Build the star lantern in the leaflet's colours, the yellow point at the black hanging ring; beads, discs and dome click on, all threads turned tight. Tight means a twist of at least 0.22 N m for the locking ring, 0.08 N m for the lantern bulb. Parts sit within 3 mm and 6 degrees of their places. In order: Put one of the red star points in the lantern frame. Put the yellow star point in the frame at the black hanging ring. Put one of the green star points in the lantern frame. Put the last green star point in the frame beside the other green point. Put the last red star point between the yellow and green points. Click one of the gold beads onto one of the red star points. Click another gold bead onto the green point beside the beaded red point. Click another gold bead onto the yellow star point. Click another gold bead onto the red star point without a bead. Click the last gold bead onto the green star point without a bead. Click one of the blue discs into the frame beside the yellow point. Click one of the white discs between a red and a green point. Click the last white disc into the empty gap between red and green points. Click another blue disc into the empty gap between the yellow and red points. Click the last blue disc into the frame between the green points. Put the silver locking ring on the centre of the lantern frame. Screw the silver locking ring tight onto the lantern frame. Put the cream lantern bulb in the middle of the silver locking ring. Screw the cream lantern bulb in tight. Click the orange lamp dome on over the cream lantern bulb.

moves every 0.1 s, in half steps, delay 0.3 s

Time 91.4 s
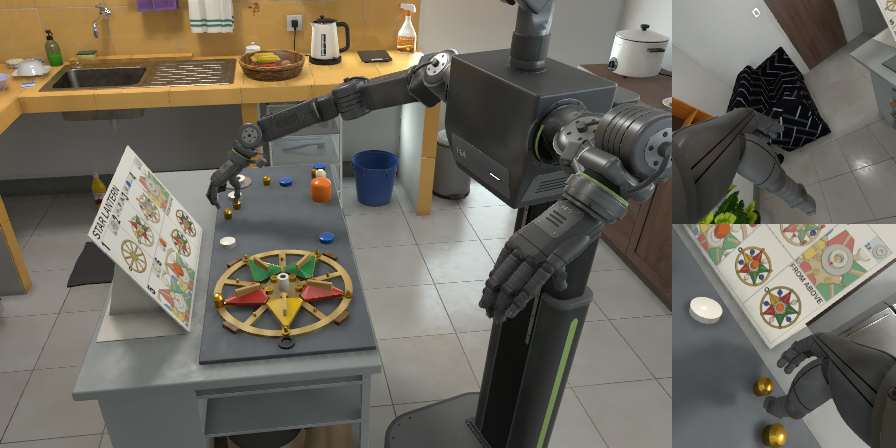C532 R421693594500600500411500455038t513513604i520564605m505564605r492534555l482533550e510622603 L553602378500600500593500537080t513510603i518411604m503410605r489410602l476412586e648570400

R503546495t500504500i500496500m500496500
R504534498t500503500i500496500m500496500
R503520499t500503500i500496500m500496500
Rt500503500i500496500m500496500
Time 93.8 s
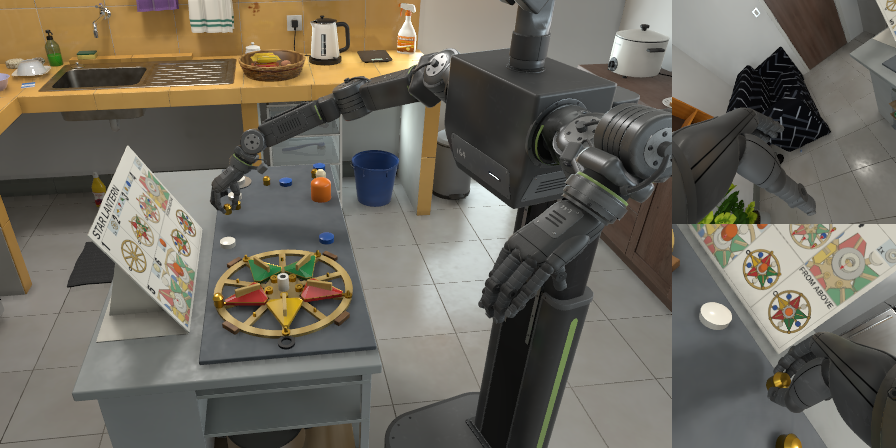C532 R423694588499600501410500455015t513524604i519551605m505552605r492534549l482533544e510622604 L553602378500600500593500537080t513510603i518411604m503410605r489410602l476412586e648570400

R563488343
R561494346
R557504356r500501499l500501499
R550510370
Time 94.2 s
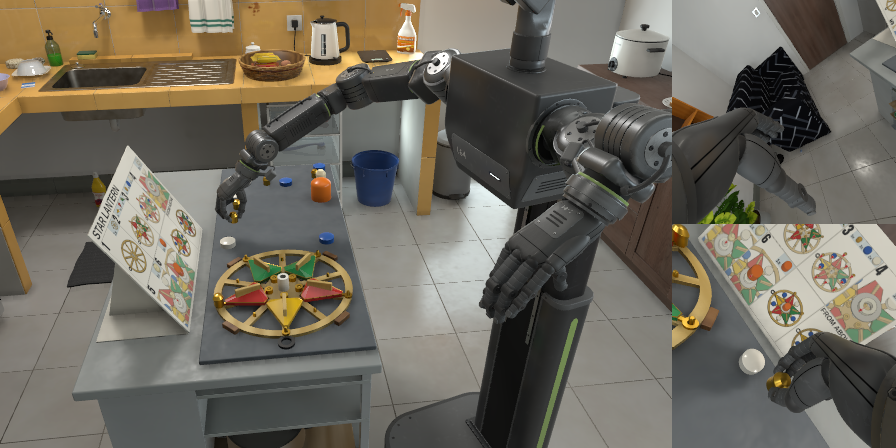C532 R431690567500600501410500455015t513524604i519551605m505552605r491534548l482534544e512616609 L553602378500600500593500537080t513510603i518411604m503410605r489410602l476412586e648570400

R539518401
R529522431
R517518461
hold
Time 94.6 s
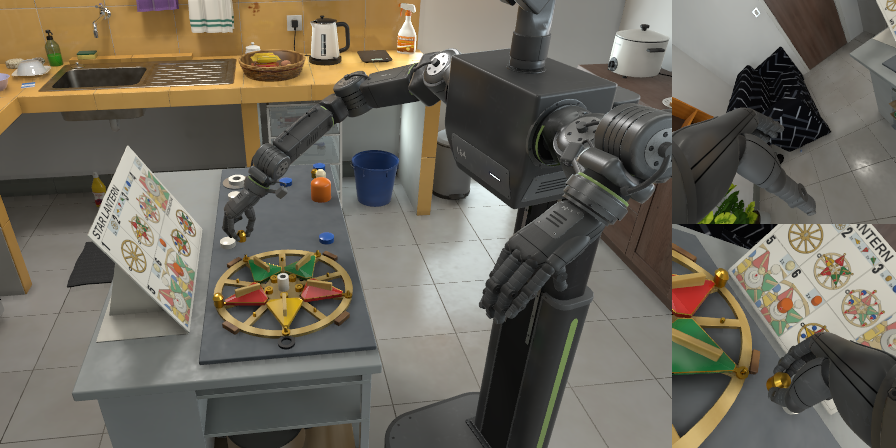C532 R440691545500600500411500455015t513524604i519551605m505552605r491535547l482535543e511620605 L553602378500600500593500537080t513510603i518411604m503410605r489410602l476412586e648570400

hold
hold
hold
R502500501
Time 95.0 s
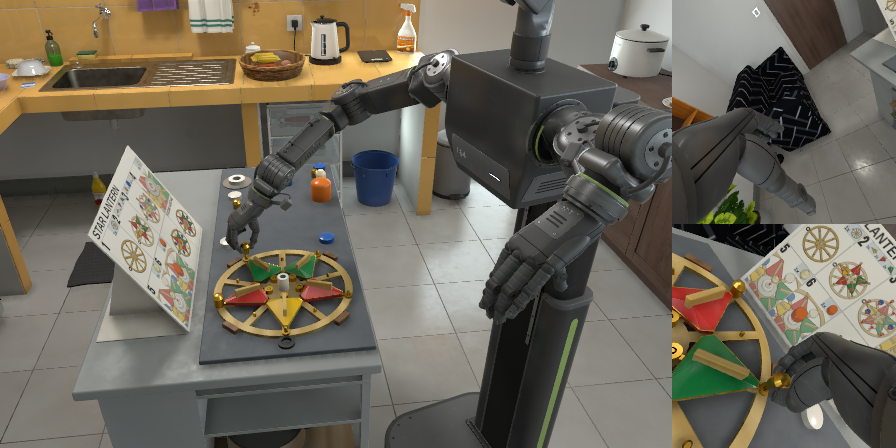C532 R442693538500600500411500455015t513524604i519551605m505552605r491535547l482535543e510624602 L553602378500600500593500537080t513510603i518411604m503410605r489410602l476412586e648570400

R502504501
R501506503
R501506503
R501506503
R502508501
R502508501
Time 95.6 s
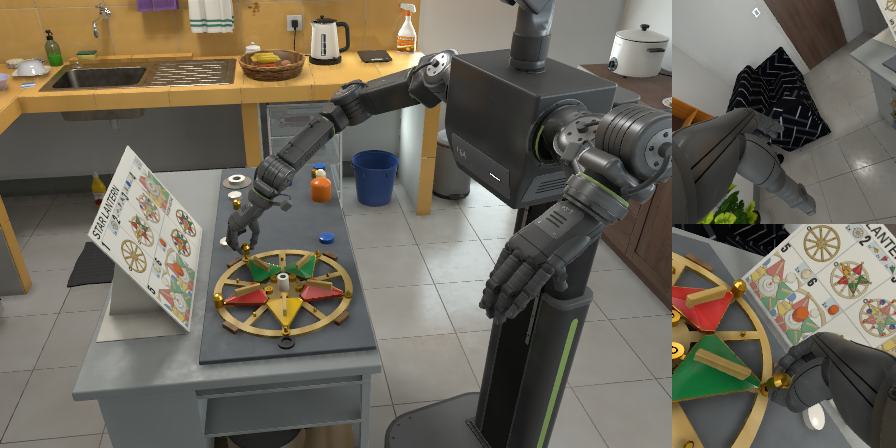C532 R442694538500600500411500455015t513524604i519551605m505552605r491535547l482535543e510624602 L553602378500600500593500537080t513510603i518411604m503410605r489410602l476412586e648570400

R502508501
hold
hold
hold
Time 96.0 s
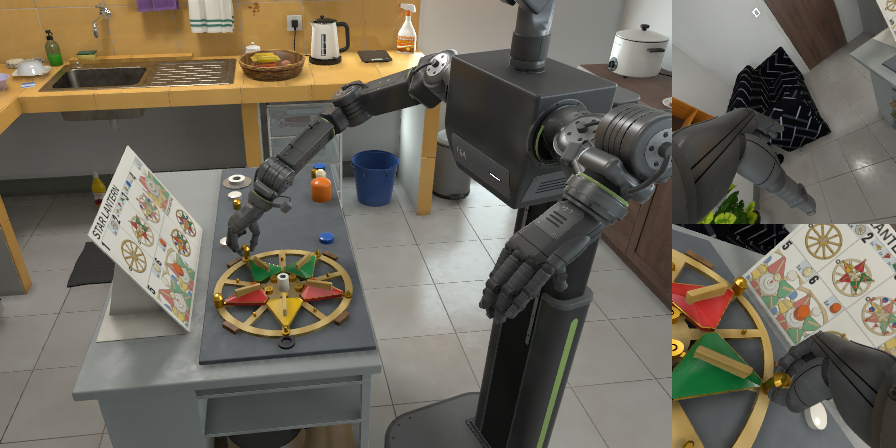C532 R442695538500600500411500455015t513524604i519551605m505552605r491535547l482535543e510625601 L553602378500600500593500537080t513510603i518411604m503410605r489410602l476412586e648570400

R502500501t500521492r500501500
hold
hold
hold
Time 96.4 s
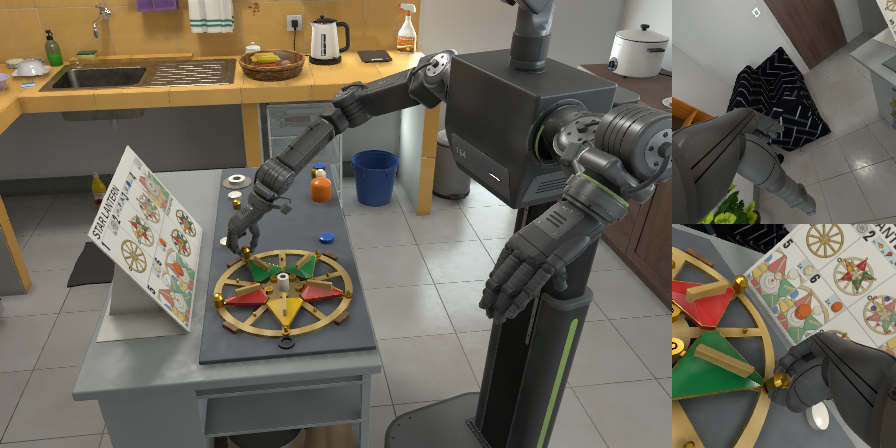C532 R442696538500600500411500455015t513525604i519551605m505552605r491535547l482535543e510625601 L553602378500600500593500537080t513510603i518411604m503410605r489410602l476412586e648570400

hold
hold
hold
R502504504t504531486i498484494m500484493
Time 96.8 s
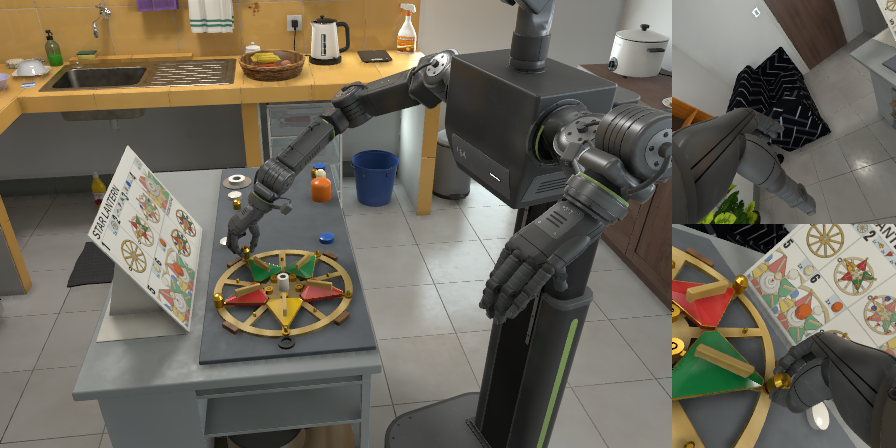C532 R442696538500600500411500455015t511524604i519551605m505552605r492536547l482535543e510625601 L553602378500600500593500537080t513510603i518411604m503410605r489410602l476412586e648570400

R502510504t505535483i498482492m500482491
R503514502t505536482i497481492m499481491
R502516501m499480490
R500516500i493489495m502477488
R500518500t506532483i493490495m498475486
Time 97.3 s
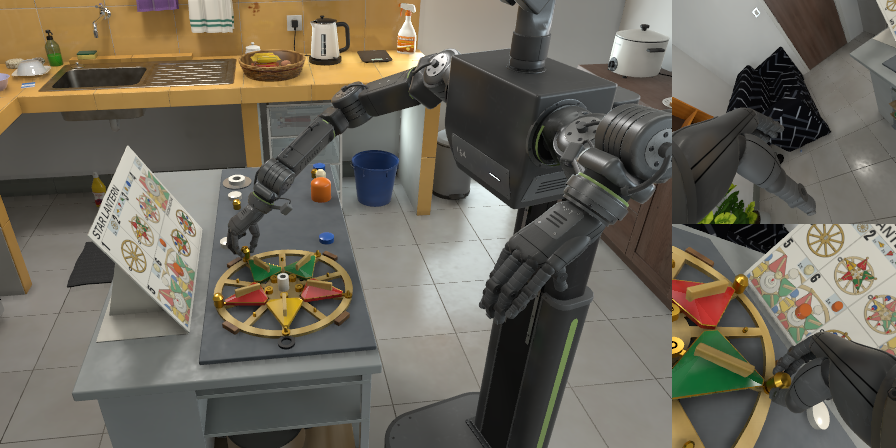C532 R442697538500600500411500455013t511525604i522549605m505553605r492536547l482535543e510626601 L553602378500600500593500537080t513510603i518411604m503410605r489410602l476412586e648570400

R499520502
R497524505
hold
hold
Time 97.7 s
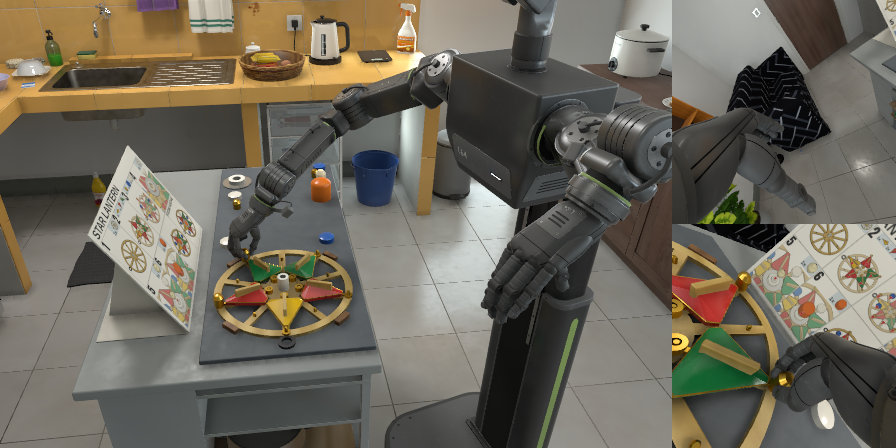C532 R443698538500600500411500455009t509529603i521545604m505555606r492536547l482535543e510627600 L554602378500600500593500537080t513510603i518411604m503410605r489410602l476412586e648570400

hold
hold
hold
R499504509t503518493i499496498m500487495
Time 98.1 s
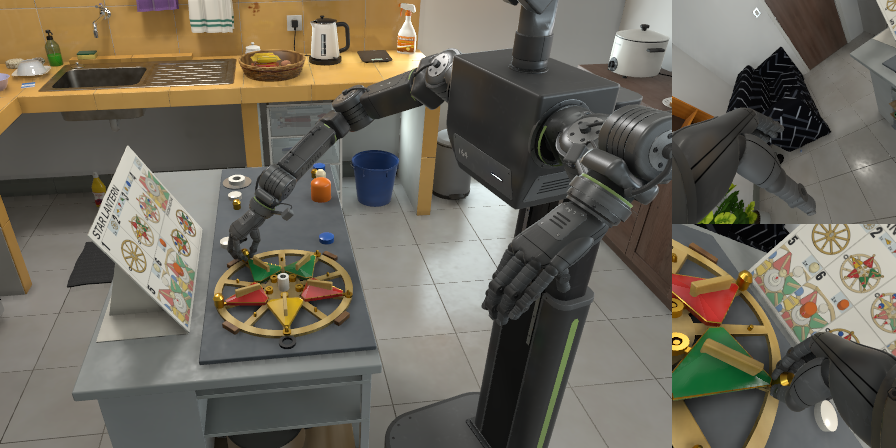C532 R443699537499600500411499455008t512528603i520543603m505553605r492536547l482535543e510627600 L554602377500600500593500537080t513510603i518411604m503410605r489410602l476412586e648570400

R499496509t500501500i500501500m500499500
R499492509t500499500m500501500
R497492508t500499500i500502500m500501500
R497490508t500499500i500502500m500501500
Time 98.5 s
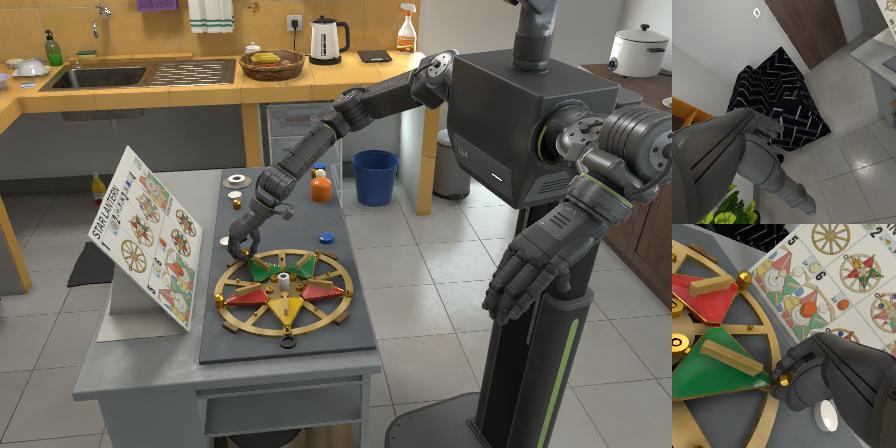C532 R443699537499600500411499455008t512528603i520544603m505554605r492536547l482535543e510627600 L554602377500600500593500537080t513510603i518411604m503410605r489410602l476412586e648570400

R498486506t500498500i500502500m500502500
R500472507t500492500i501512501m500508499r500499503l500499503
R498458511t500487500i500518501m500512499
R494446534500502500500t500488500i499519500m500508500r500498506l501498505
